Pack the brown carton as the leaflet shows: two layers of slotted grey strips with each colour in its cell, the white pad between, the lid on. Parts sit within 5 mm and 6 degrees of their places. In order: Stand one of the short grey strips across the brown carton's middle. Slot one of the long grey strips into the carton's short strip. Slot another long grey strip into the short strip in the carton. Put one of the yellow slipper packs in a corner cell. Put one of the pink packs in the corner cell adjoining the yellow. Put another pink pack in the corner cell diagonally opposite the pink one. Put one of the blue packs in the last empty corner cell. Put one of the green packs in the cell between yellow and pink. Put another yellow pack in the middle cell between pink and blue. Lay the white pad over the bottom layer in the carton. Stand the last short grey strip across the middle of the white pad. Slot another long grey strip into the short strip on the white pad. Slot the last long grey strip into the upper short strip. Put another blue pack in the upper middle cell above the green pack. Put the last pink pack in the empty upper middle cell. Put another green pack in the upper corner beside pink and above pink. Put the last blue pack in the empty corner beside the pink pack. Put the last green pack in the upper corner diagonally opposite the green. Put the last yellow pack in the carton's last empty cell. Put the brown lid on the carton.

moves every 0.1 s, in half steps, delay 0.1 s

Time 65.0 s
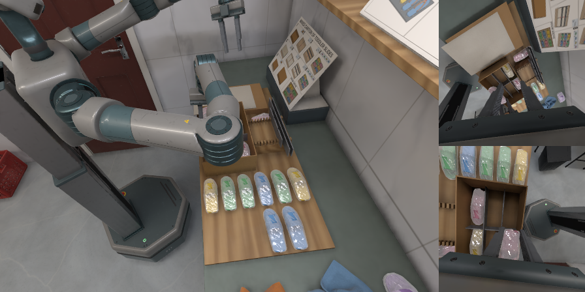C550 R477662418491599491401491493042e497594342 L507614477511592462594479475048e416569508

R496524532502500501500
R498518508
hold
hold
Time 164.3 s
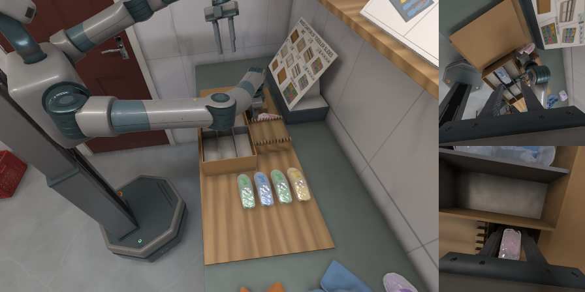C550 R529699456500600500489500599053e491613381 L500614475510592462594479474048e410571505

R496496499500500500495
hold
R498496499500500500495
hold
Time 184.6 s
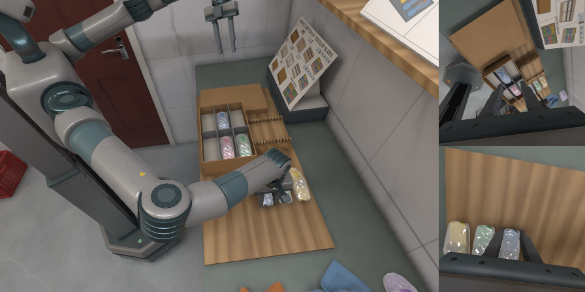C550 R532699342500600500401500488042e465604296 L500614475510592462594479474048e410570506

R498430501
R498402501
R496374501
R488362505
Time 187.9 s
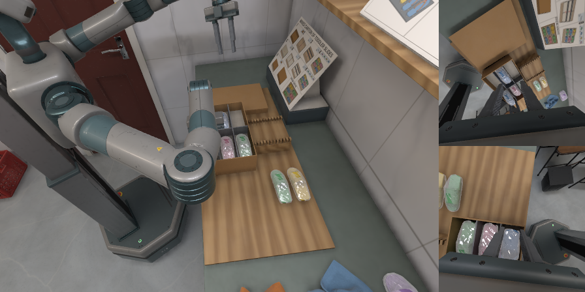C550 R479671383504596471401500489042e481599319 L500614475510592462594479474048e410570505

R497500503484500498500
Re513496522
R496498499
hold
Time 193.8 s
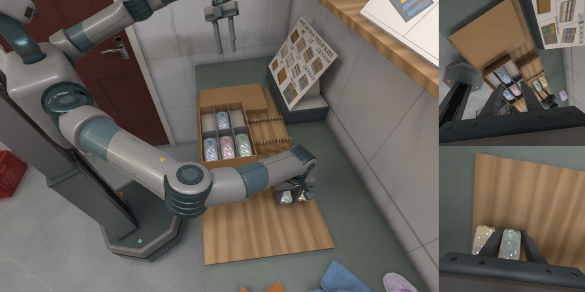C550 R550699344500600500401500488053e475607309 L500614475510592462594479474048e409570506

R498496501500500500495
R498496501
R498496501501500498495
hold
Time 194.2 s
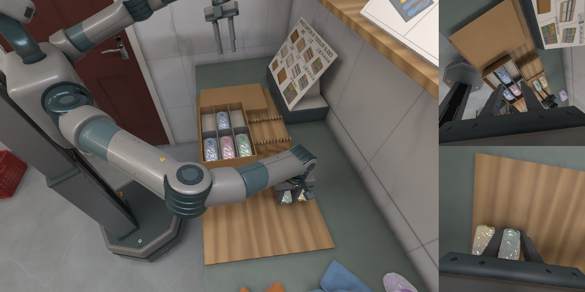C550 R550699344500600500401500488044e475607310 L500614475510592462594479474048e409570506

hold
R498496499500500500500
R498496499500500500495
hold
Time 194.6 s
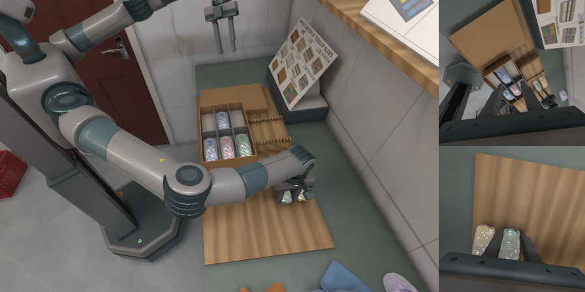C550 R550699344500600500401500488042e475607309 L500614475510592462594479474048e409570506

hold
R496484501
R496466501
R496432501
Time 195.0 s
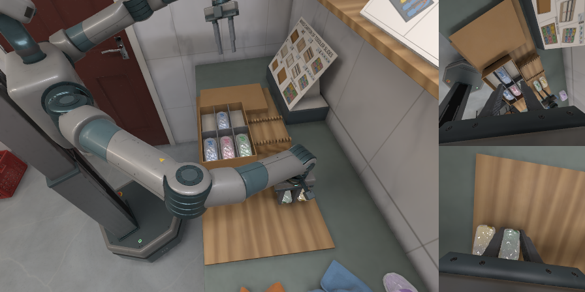C550 R550698344500600500401500488042e475607309 L500614475510592462594479474048e409570506

R496404501e498470493
R493376504e496462491
R486366513
R464376534
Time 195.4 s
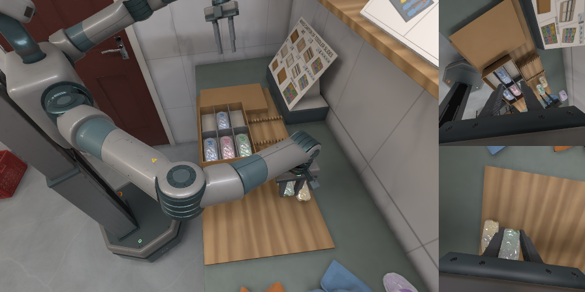C550 R549678345501600500401501488042e473600306 L500614475510592462594479474048e409570506

R441398559
R418434581
R403466598
R395488604
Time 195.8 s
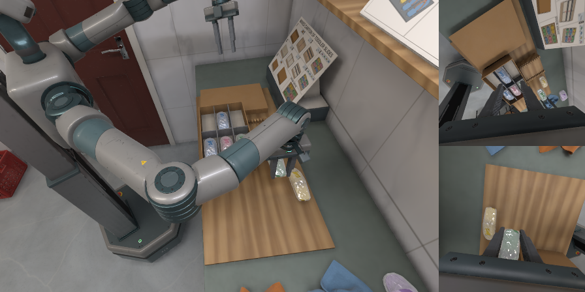C550 R537665357501600500401501488042e471597303 L500614475510592462594479474048e409570506

R392496608
R392500608e515496523
R392500608e521494530
R392500610e527496538
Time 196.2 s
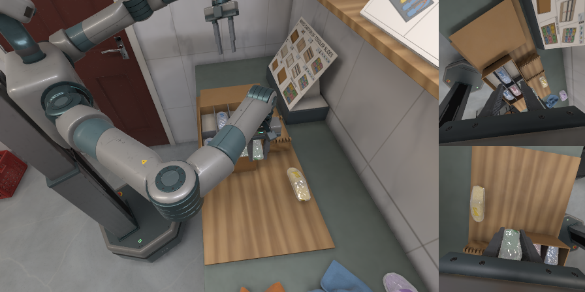C550 R520664376501600499401501489042e472597305 L500614475510592462594479474048e410570506

R392500610e532494550
R392498610e536494557
R392498608
R392500608
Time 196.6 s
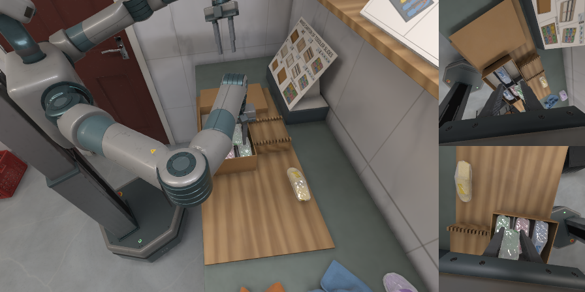C550 R504664393501600500401501489042e476596311 L500614475510592462594479474048e410570505

R392500608
R395500606
R398500601
R412504588e534494596
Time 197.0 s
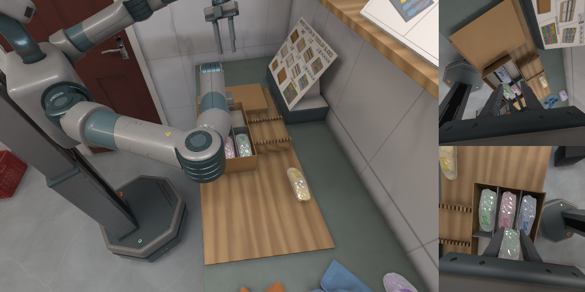C550 R484664414501600500401501489042e486596329 L500614475510592462594479474048e410570505

R429510570e526500580
R453518543e516504550
R474522520
R488516505
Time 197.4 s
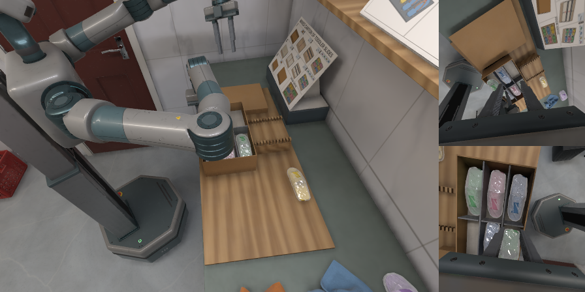C550 R475667423500600500401500488042e489596340 L500614475510592462594479474048e410570505

R496506501
hold
hold
R497500503490500499500
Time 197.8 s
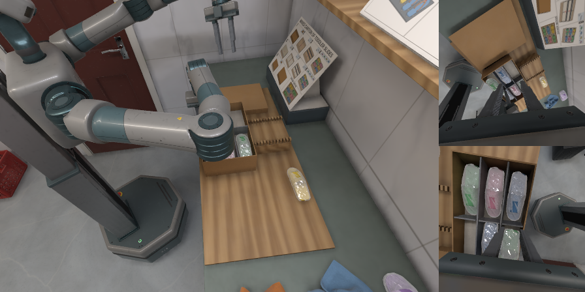C550 R475669423500600500401500488042e489596340 L500614475510592462594479474048e410570505

R497504505480500497500
R497506510470500496500
R497508512464500495500
R497508512462500494500
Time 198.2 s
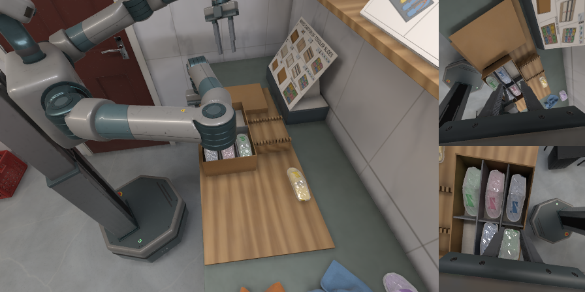C550 R475670424501599485401500489042e492595352 L500614475510592462594479474048e410570505

R495508509462500494500
R496508507468500496500e504492594
R496506507474500497500e501488575 Le507508489
R497502503484500498500e500490548
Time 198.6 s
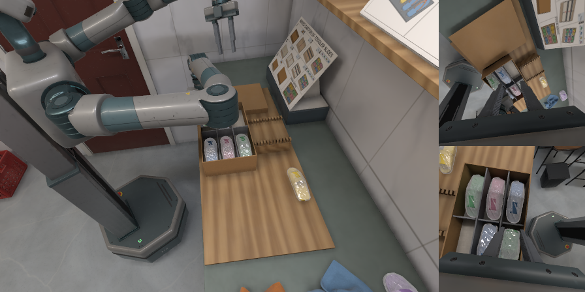C550 R474672426504594465401500489042e493594368 L500614475510592462594479474048e410569506

hold
hold
hold
hold
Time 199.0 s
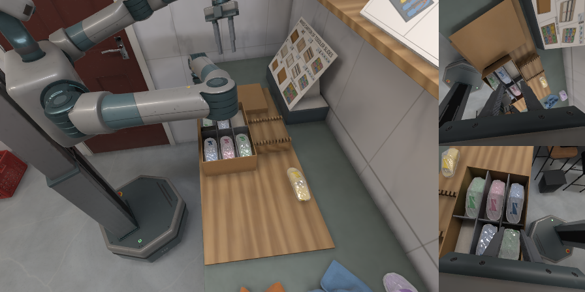C550 R474672426504592462401500489042e493593371 L500614475510592462594479474048e410570506

hold
hold
hold
R498500501
hold
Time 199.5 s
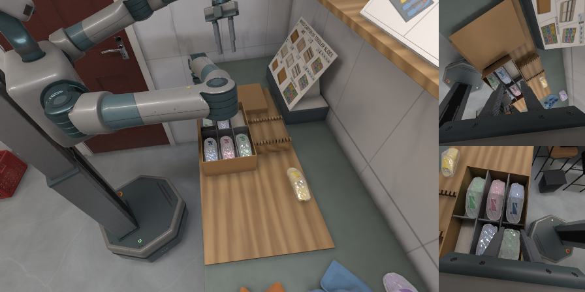C550 R474672426504592462401500489042e493593371 L500614475510592462594479474048e410570506

hold
hold
R496498499500500500510
R496498499500500500507
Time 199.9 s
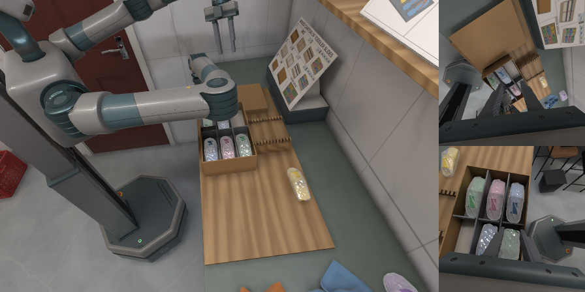C550 R474672426504593462401500489043e493594371 L500614475510592462594479474048e410570506

hold
hold
R498496501502500501500
R498484501514500502500
R501470498526500503500
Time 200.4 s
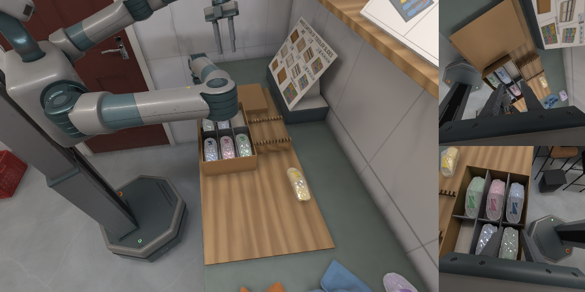C550 R474672426504593463401500489049e493593369 L500614475510592462594479474048e410570506

R520462480529500501500
R544466460522500502500
R573476437514500502500
R597488418510500501500
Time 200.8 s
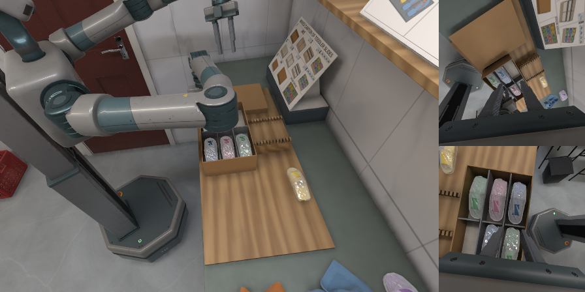C550 R479667422503597478401500488049e492592351 L500614475510592462594479474048e410570506

R608496407508500500500e474506381
R611498402508500500500e469502390
R611498402508500500500
R613498402508500500500
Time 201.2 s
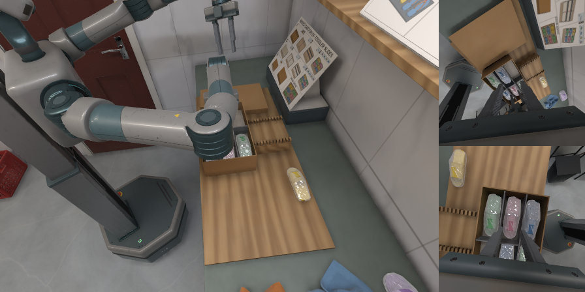C550 R498666406502599483401500488049e486592331 L500614475510592462594479474048e410570506

R613498402506500500500
R613498402506500500500
R613498402507500498500
R613498402509500498500
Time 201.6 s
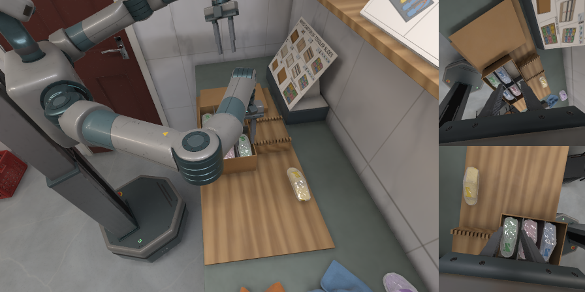C550 R519666388500599488401499489049e481594319 L500614475510592462594479474048e410570506

R613498402509500498500e489500478
R613496402508500500500
R613496404507500498500
R613498404507500498500
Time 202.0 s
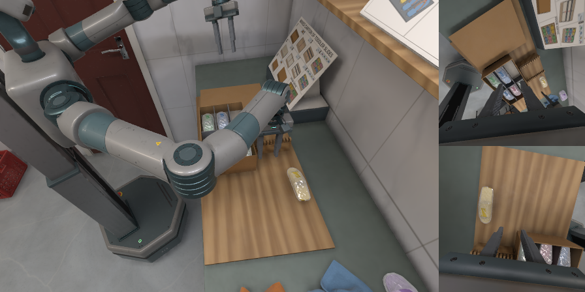C550 R539666371499600494401499489049e479595315 L500614475510592462594479474048e409570507

R612504406507500498500
R607512409507500498500
R591536423505500497500
R572560439503500497500
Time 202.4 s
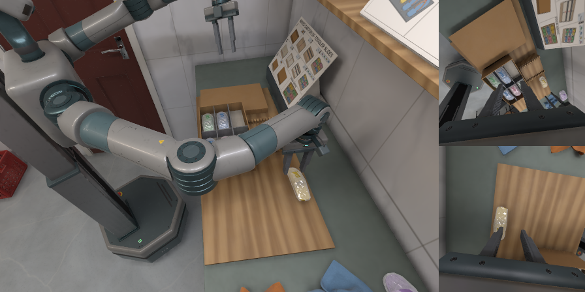C550 R556667356499600498401499489049e480596318 L500614475510592462594479474048e409570507

R545576462
R526580480501500498500
R510566494
R502548501
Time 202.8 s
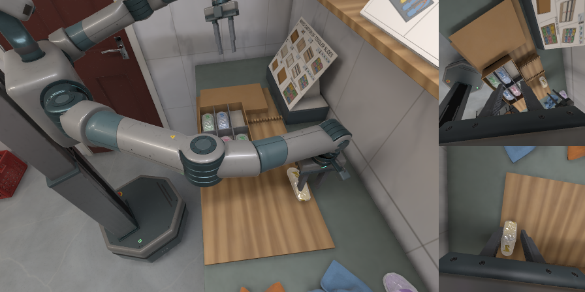C550 R567679346499600500401499489049e484601326 L500614475510592462594479474048e409570507

R498524501
hold
hold
hold
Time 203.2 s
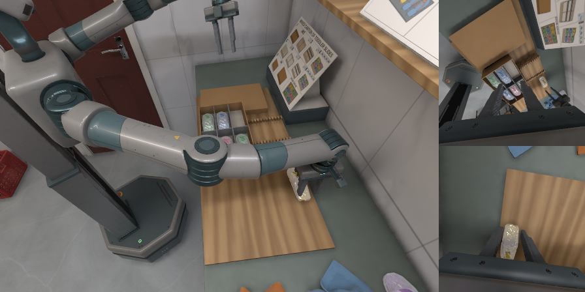C550 R568686346500600500401500489049e485604327 L500614475510592462594479474048e409570507

hold
hold
hold
R495494503
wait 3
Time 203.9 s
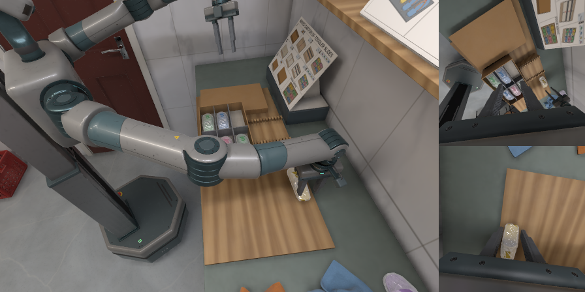C550 R567686347500600500401500489049e485604327 L500614475510592462594479474048e409570507

R496506499500500500504
R496518499
R496532501
R496542501
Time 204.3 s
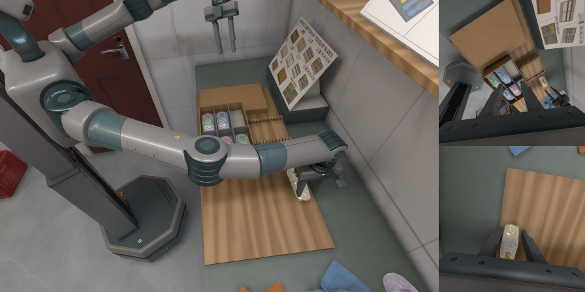C550 R567689346499600500401500489053e485606328 L500614475510592462594479474048e409570507

R496546501
R496544499
R496536499
R496524499
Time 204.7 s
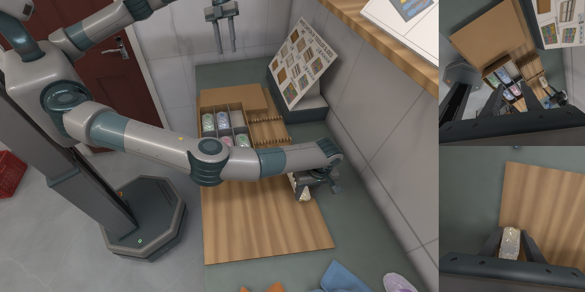C550 R567697346499600500401499489053e485610330 L500614475510592462594479474048e409570507

R496512501
hold
hold
hold
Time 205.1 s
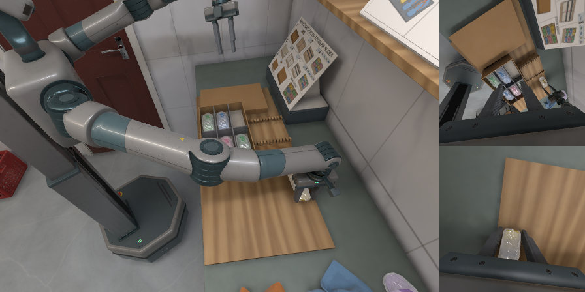C550 R568699346500600500401500489053e485611331 L500614475510592462594479474048e409570507

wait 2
R496496501501500498495
hold
R496496501500500500495
hold
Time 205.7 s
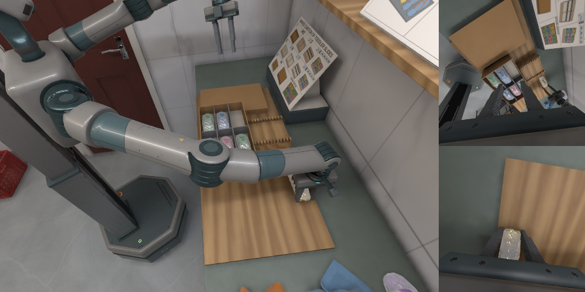C550 R568699346500600500401500489044e485611330 L500614475510592462594479474048e409570507

R496496501500500500495
hold
R496496501498500499495
hold
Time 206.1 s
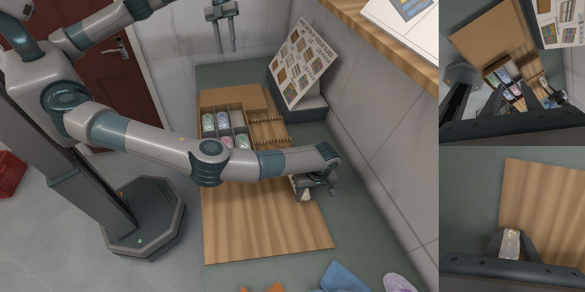C550 R568699346500600500401500489042e485611331 L500614475510592462594479474048e409570507

R496496501500500500505
hold
hold
hold
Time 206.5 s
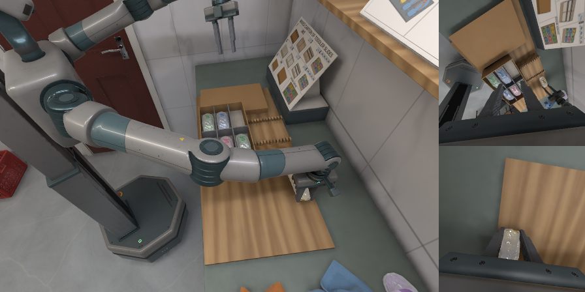C550 R568699346500600500401500489042e485611331 L500614475510592462594479474048e409570507

hold
R494482500
R494462500
R496430501
R495400503e502452492
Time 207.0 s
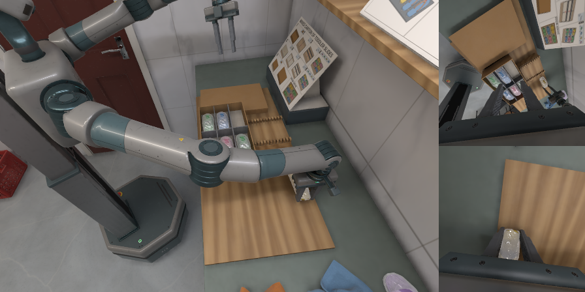C550 R567696346500600500401500489042e485608329 L500614475510592462594479474048e409570507

R492374506
R485362517
R466374543
R443400572
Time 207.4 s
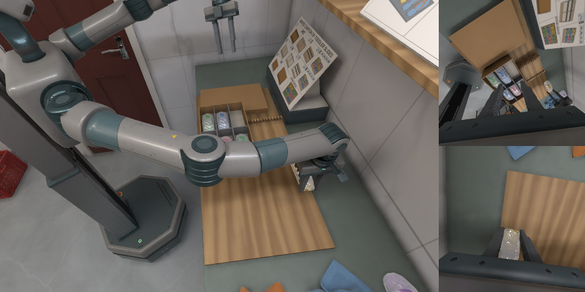C550 R566675348500600500401501489042e483597323 L500614475510592462594479474048e409570506

R426438598
R415468614
R410490621
R407496624
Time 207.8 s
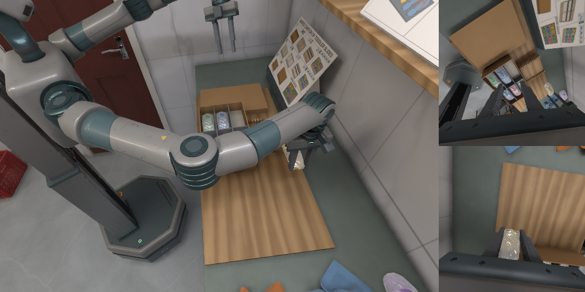C550 R554664365501600499401501489042e481595319 L500614475510592462594479474048e409570506

R407500624e512496524
R407500624
R408500624
R408498626
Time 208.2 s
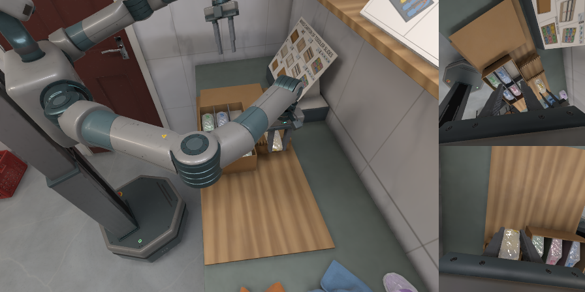C550 R539664386501600499401501489042e483594323 L500614475510592462594479474048e409570506

R408498624
R408498624e524494564
R410500621
R413498617
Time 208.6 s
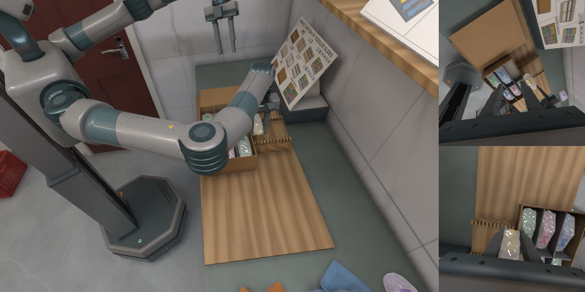C550 R524664408501600500401501489042e487593333 L500614475510592462594479474048e410570506

R423504601
R437510580
R459518551
R479520525
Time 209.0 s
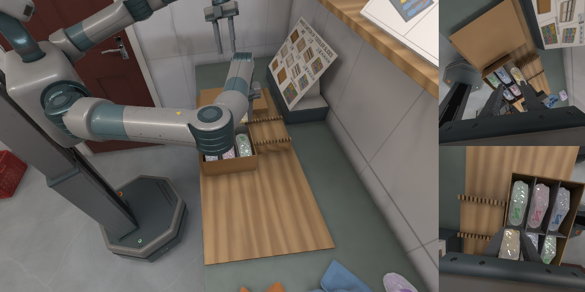C550 R512666425500600500401500489042e490593344 L500614475510592462594479474048e410570506

R492516508
hold
hold
hold
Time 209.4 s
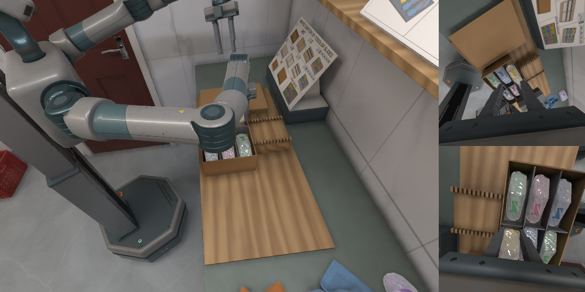C550 R510669427500600500401500489042e490594344 L500614475510592462594479474048e410570506

R497500503490500497500
R497502505480502497500
R497506510470502496500
R497508510464500495500
